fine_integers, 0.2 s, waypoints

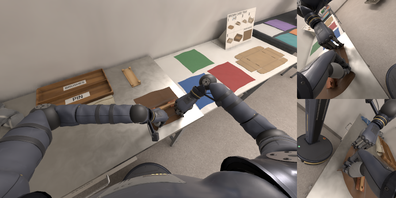R 398 -243 890, 0 0 -100, -34 94 0, 0, tips 13 41 125, 21 50 126, 3 49 126, -13 47 122, -28 49 109. L 354 -107 889, 0 0 -100, -34 94 0, 0, tips 11 -41 124, 21 -45 124, 2 -49 127, -12 -47 121, -28 -49 109. Base. Head -9 54. Camera 122 -11 1470, 58 -9 -81, -15 -99 0
39789,-24276,89017,5360,-30918,-33,0,1350,4081,12467,2130,5015,12560,306,4859,12577,-1260,4672,12191,-2799,4906,10902,35391,-10748,88895,5360,-30935,67,0,1109,-4099,12440,2077,-4516,12379,158,-4923,12652,-1225,-4706,12144,-2782,-4865,10940,0,0,0,-1511,9498

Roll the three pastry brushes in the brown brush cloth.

40129,-24135,89801,5342,-30921,-34,0,1856,7175,10918,1902,3126,11680,484,3889,12024,-1259,4664,12191,-2782,4939,10923,35730,-10594,89682,5361,-30948,-68,0,1842,-7184,10959,1871,-3202,11719,476,-3865,12117,-1216,-4716,12109,-2773,-4861,10940,-2,0,0,-1508,9496
